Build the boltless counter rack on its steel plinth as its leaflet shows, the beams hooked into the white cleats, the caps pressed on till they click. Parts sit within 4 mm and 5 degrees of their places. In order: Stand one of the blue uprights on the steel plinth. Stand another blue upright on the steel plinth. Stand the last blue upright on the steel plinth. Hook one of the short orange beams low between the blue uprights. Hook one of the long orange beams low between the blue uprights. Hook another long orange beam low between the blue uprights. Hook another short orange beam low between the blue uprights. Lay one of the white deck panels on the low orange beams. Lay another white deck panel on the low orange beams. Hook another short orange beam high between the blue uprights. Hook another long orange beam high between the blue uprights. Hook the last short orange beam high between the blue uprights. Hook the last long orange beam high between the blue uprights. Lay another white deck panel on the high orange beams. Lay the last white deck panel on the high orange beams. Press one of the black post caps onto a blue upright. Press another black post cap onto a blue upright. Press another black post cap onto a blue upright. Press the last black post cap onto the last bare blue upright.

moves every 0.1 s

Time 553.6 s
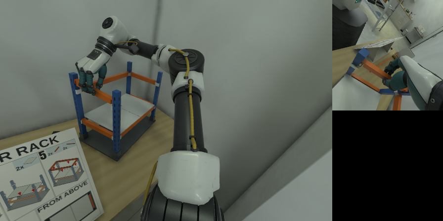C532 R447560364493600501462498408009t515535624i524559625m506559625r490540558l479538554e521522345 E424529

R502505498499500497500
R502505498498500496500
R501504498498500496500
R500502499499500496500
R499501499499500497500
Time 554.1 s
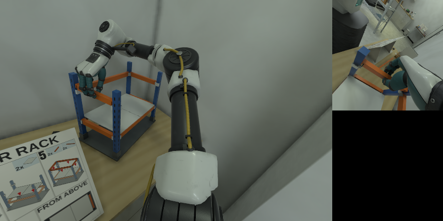C532 R447563364499600499462498408009t515535624i524559625m506559625r490540558l479538554e517522345 E424529

hold
hold
R501498498500500500500
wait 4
R501500498
R501502498
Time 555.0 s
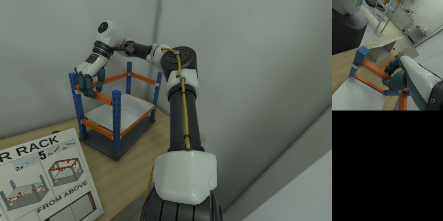C532 R447564364501600498462498408009t515535624i524559625m506559625r490540558l479538554e516522345 E424529

R501505498
R501506499
R502506499
R501506498
R501504498
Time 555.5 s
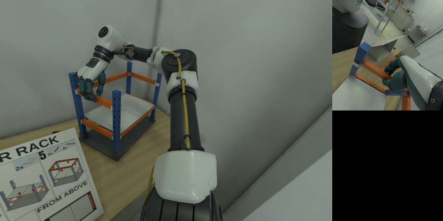C532 R447567364500600498462498408009t515535624i524559625m506559625r490540558l479538554e517524346 E424529

R501502498
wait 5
Rt501510497i499495499m500495498
Rt499500500i500499500m500499500
Rt500498500i500502500m500502500
Rt500496500i500504500m500504500
Rt500492500i500509500m500509500r500500502l500500501
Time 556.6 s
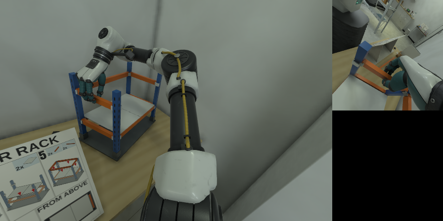C532 R447568364501600498462498408015t515532624i524562626m506562625r490540558l479538554e517524346 E424529

Rt500492500i500508500m500508500r500500504l500500502
R501498498i500505500m500505500r500499504l500501504
Rt500498500i500501500r500500502
Rr500500502l500501503
Rr500500502
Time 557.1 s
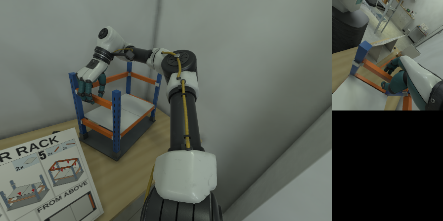C532 R447568364500600498462498408028t515525624i524568626m506568625r491540563l479539558e517524346 E424529

R501493499
R501483498r500500502
R501473495500500499500
R500469490499499498500
R500472479497496496500r499501501
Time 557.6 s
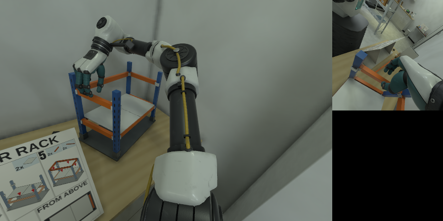C532 R446559362502600497462498407028t515525624i524568626m506568625r491540565l479539559e515520344 E424529

R499480465495493493500
R500487457494491491500
R501490457494491490500
R503492465494492491500
R503494473495494493500
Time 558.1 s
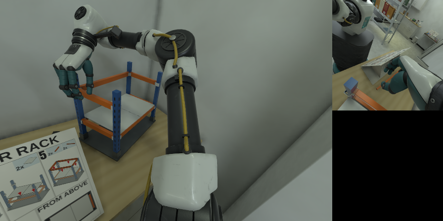C532 R447554344517598489475494403028t515525624i524568626m506568625r490540566l479539559e511513340 E424529

R503496483497497496500
R502497490
hold
R501498498500500500500
hold
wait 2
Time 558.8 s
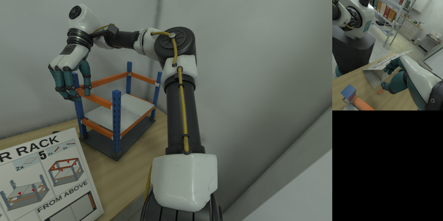C532 R448553341520597488476493403028t515525624i524568626m506568625r490540566l479539559e511512339 E424529

hold
B503501503
B510503513
B521507528
B532510541
B539513550
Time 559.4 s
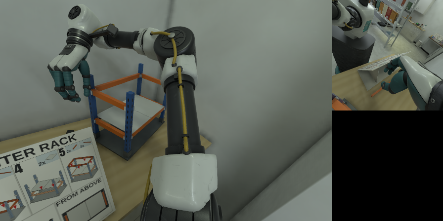C532 R447553341519597488476492403028t515525624i524568626m506568625r490540566l479539559e508512339 E424529

B541514554
B540514553
B535512547
B527510536
B516506522
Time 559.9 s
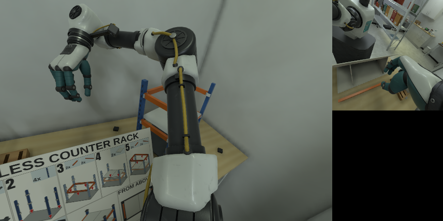C532 R448553341521597488476493403028t515525624i524568626m506568625r490540566l479539559e513512339 E424529

hold
hold
hold
hold
hold
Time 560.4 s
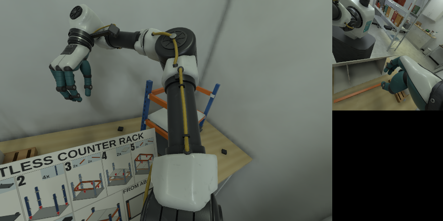C532 R448553341520597488477493403028t515525624i524568626m506568625r490540566l479539559e510512339 E424529

hold
hold
hold
hold
hold
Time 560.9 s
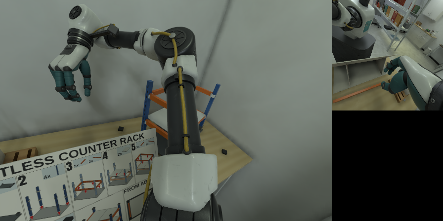C532 R448553341520597488476493403028t515525624i524568626m506568625r490540566l479539559e511512339 E424529

hold
R500509499501498501500t500503500i500498500m500499500
R501522500502495501500t501510498i499495499m500496499r500500499l500500499
R502537501502491502500t500504499i500497499m500498499r501500500l501500500
R502544501502489503500t501510497i499494498m500494498r500500498l500500498
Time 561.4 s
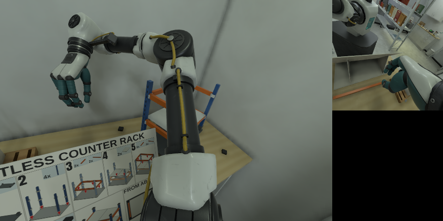C532 R448561342520598491482494402019t516532623i523565625m506566625r490540565l479539559e510514341 E424529

R503549500502487504500t499496501i500501501m500500501r500500501l500500501
R505551499503486504500
R508553497503485505500
R510552496502484505500
R512552495501483506500
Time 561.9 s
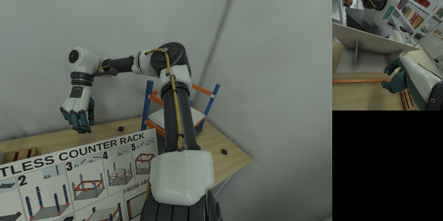C532 R450586342514599498506497400022t515528624i523565626m506566625r490540566l478539560e510522344 E424529

R513552494501482506500
R514550492500482506500
R515547491500482506500
R515541491499483506500
R514534491499485505500
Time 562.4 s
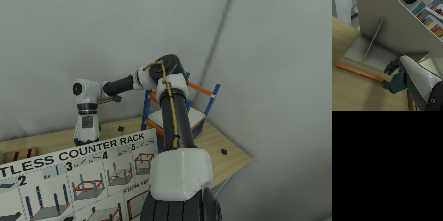C532 R456611339504600501535499406023t515528624i523565626m506566625r490540566l478539560e510529348 E424529

R511524493499489504500
R508517494499492503500
R504508496500495502500
R503503497
hold
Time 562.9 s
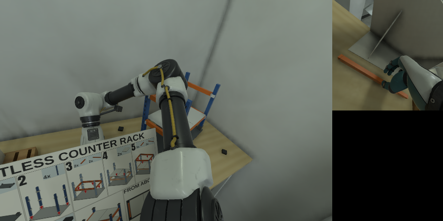C532 R459619337500600500547500412023t515528624i523565626m506566625r490540566l478539560e510532348 E424529

hold
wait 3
R501508499
R501516499
R501521499
R500519499
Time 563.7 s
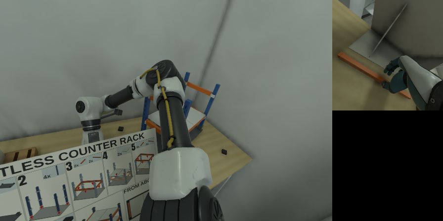C532 R459625337500600500547500412023t515528624i523565626m506566625r490540566l478539560e507533348 E424529

R500516499
R501513499
R501511499
R501509499
R500505499
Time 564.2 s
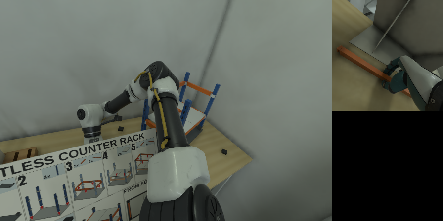C532 R459632337500600500547500412023t515528624i523565626m506566625r490540566l478539560e503535348 E424529

R500502499
R501500499
hold
hold
hold
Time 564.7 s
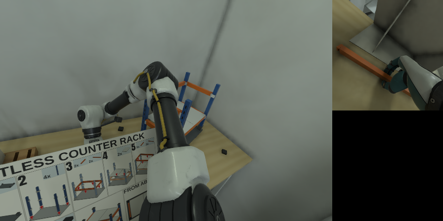C532 R459633337500600500547500412023t515528624i523565626m506566625r490540566l478539560e503535348 E424529

hold
Rt500505500i500494500m500495500
hold
Rt500505500i500493500m500494500
Rt500504500i500493500m500494500
Rt501500500i500493500m500494500
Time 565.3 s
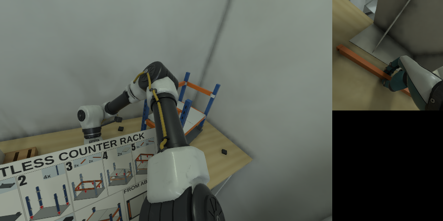C532 R459633337500600500547500412011t515532625i524558627m506559626r490540566l478539560e503535348 E424529

Rt500502499i500497499m500499499
Rt501510497i499495498m500497498r500500499l501500499
Rt502519494i498493497m500495497r500500497l501500497
Rt502522492i498490496m499492496
Rr500500497l501500497
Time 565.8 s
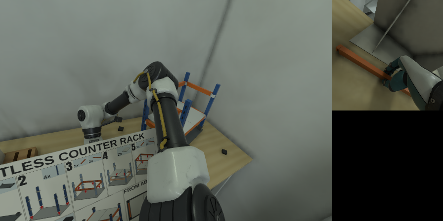C532 R459633337500600500547500412009t515534624i524557626m506558625r490540563l479539557e503535348 E424529

Ri498489495m499491496r500500497l501500498
Ri498488495l500500498
Rr500500497l500500498
hold
Rt502520493r500501497l500501498
Rl501499500
Ri498490497
Rr500500499
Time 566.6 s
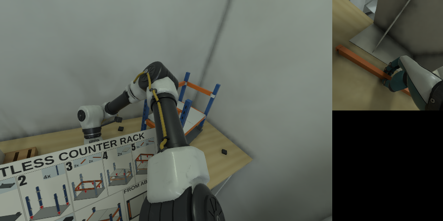C532 R459633337500600500547500412009t515534624i525557626m506558625r490541558l479539554e503535348 E424529

hold
hold
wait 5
R501491499
R501483499
R501474499
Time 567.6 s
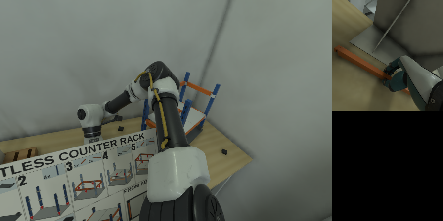C532 R459631337500600500547500412009t515534624i525557626m506558625r490541558l479539554e504535348 E424529

R501469499
R500471499
R500477498499500500500
R500486498
R501492499
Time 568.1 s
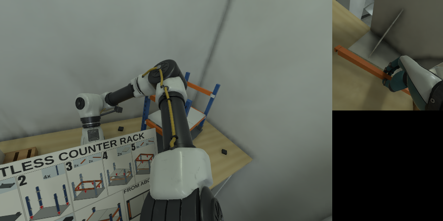C532 R459620337500600499547500412009t515534624i525557626m506558625r490541558l479539554e510533349 E424529

hold
R501497499
hold
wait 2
R496491504502504500500
R490483510504509500500
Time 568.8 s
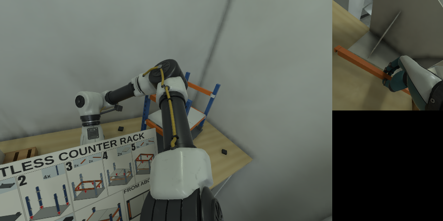C532 R458618338500600501544501410009t514534624i525557626m506558625r490541558l479539554e510532348 E424529

R483472516506513500500
R480466519507516501500
R477460521507518501500
R478457521507519501500
R479454520506520502500
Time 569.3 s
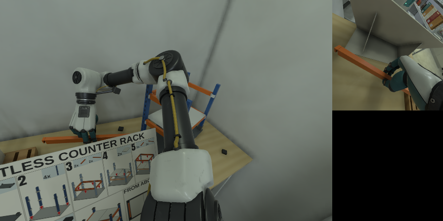C532 R448601348501599511518511402009t514534624i525557626m506558625r490541558l479539554e509526346 E424529

R480452518506520503500
R482450518505520503500
R484448516504519503500
R485446515503520504500
R487444513503520505500
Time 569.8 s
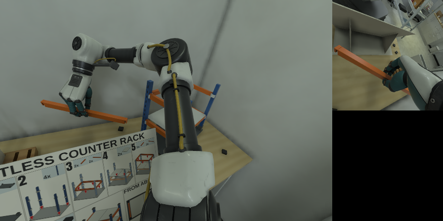C532 R439577357500598517484517403009t514534624i525557626m506558625r490541558l479539554e510518343 E424529

R489442512502520506500
R491441509501519506500
R493439508500518506500
R495439506499518506500
R498439504499517507500
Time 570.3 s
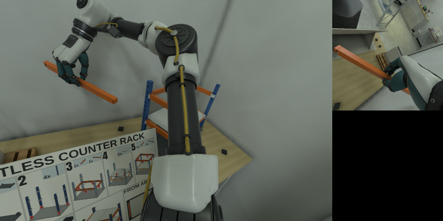C532 R435549362496598518453514413009t514534624i525557626m506558625r490541558l479539554e511511338 E424529

R501439502499517508500
R503439500498517508500
R505440499497516508500
R507439497496515509500
R509440496496514509500
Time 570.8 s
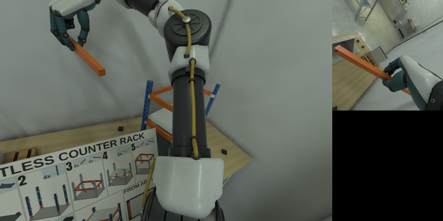C532 R436521362487598515430502428009t515534624i525557626m506558625r490541558l479539554e514504333 E424529

R512440494496514509500
R514441492496513509500
R515444491495511509500
R515451490496509508500
R513462492496507507500
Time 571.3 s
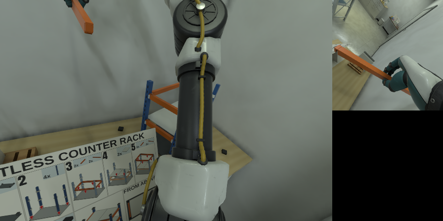C532 R442495359476596512419487443009t515534624i525557626m506558625r490541558l479539554e517498329 E424529

R510473493497505505500
R506484496498503503500
R503492497
hold
hold
hold
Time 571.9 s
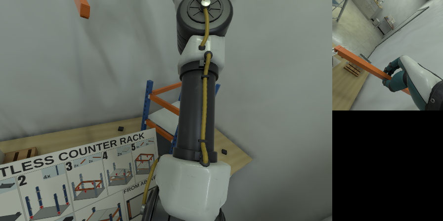C532 R443490358473596510417482446009t515534624i525557626m506558625r490541558l479539554e518497327 E424529

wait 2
B498500497
B493502487
B486504472
B479506456
B473507444
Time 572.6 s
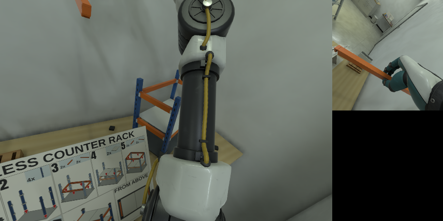C532 R444490358473596510417483446009t514534624i525557626m506558625r490541558l479539554e520496327 E424529

B467509434
B464510427
B462511423
B463512422
R500498497 B465511427
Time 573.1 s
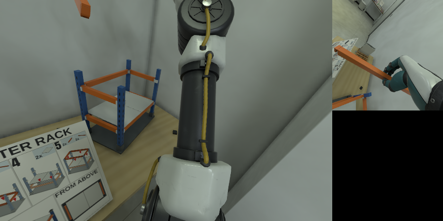C532 R444490358473596510417482446009t514534624i525557626m506558625r490541558l479539554e518497327 E424529

B468510433
B472508443
B478506455
B485503470
B493502485
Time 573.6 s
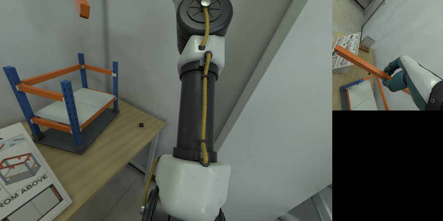C532 R443490358473596510417482446009t515534624i525557626m506558625r490541558l479539554e517497328 E424529

hold
hold
hold
hold
hold
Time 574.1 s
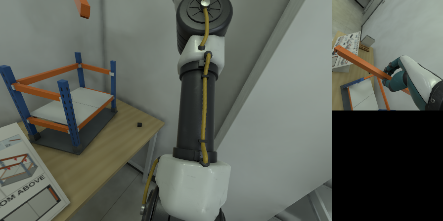C532 R443490358473596510417483446009t514534624i525557626m506558625r490541558l479539554e519497327 E424529

hold
hold
hold
R497506505499504499500
R494514513498509497500
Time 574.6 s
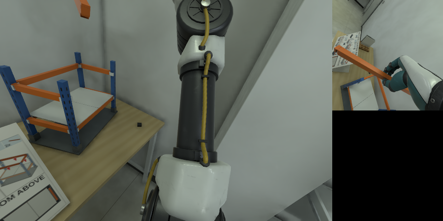C532 R443491359473596510417483448009t514534624i525557626m506558625r490541558l479539554e518497327 E424529

R489525523498514496500
R486532529498516495500
R486537532498518495500
R487540533498520495500
R488541534498520495500
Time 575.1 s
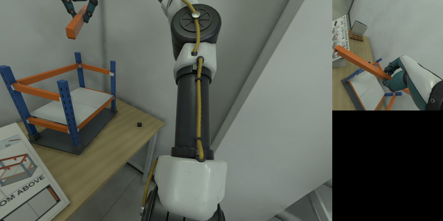C532 R437507373484598512405488473009t514534624i525557626m506558625r490541558l479539554e517502332 E424529

R490544534499520495500
R491545534500520496500
R493544533501519497500
R494542531502518497500
R496538527502515498500
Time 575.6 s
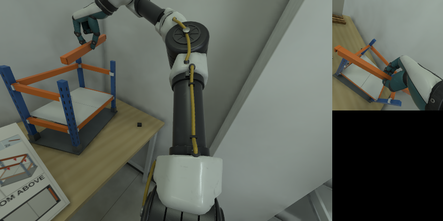C532 R433529390496599514400495505009t514534624i525557626m506558625r490541558l479539554e516509337 E424529

R498530520502512499500
R500521514502509499500
R500510507
hold
R501499499
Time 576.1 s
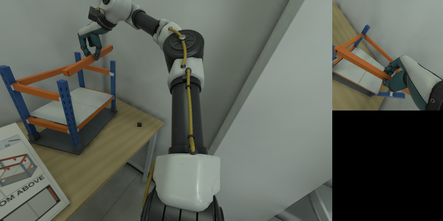C532 R432540397499599516402497517009t514534624i525557626m506558625r490541558l479539554e515512340 E424529

hold
hold
hold
hold
R500505498500500501500
R500512498500500502500
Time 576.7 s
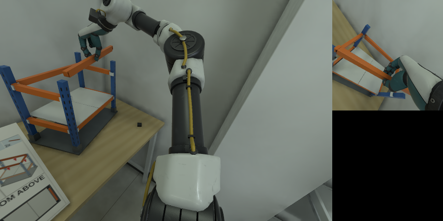C532 R432541397499599516402496517009t514534624i525557626m506558625r490541558l479539554e516513340 E424529

R500520498
R501522498
R501523496
R501523494
R501521496498500500500
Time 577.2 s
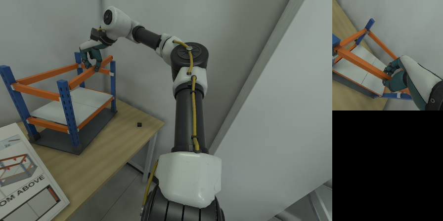C532 R432553396498599516402495517009t514534624i525557626m506558625r490541558l479539554e521518343 E424529

R501518498495500501500
R501515501493501501500
R502510501492500501500
R502507500494500501500
R502506499
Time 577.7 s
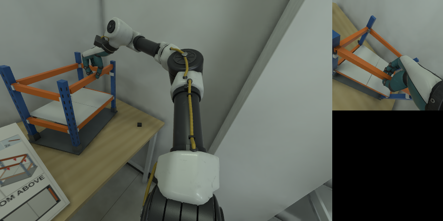C532 R432560397496600506402495518009t514534624i525557626m506558625r490541558l479539554e520522345 E424529

R501506497498500501500
R501504496
R501503497498500500500
R501502498498500500500
R501501499498500500500
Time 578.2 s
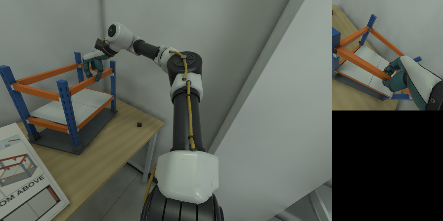C532 R432563397496600502402495518009t514534624i525557626m506558626r490541558l479539554e520524346 E424529

R502500499498500500500
R502499499
hold
R501499499
hold
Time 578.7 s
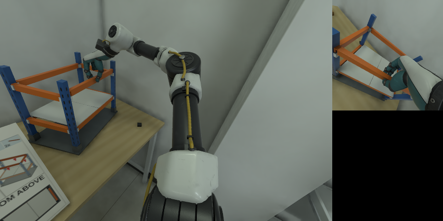C532 R432563397496600501402496518009t514534624i525557626m506558625r490541558l479539554e519525346 E424529

hold
hold
hold
R501499498500500501500
R501501498
R501504498
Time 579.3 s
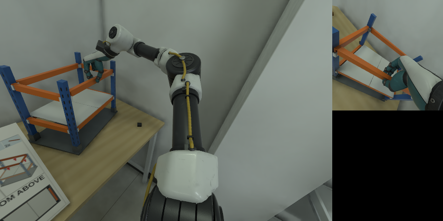C532 R432564397495600501402495518009t514534624i525557626m506558625r490541558l479539554e520525346 E424529

R501506498
R501506498
R501506498
R501503498
R501501498
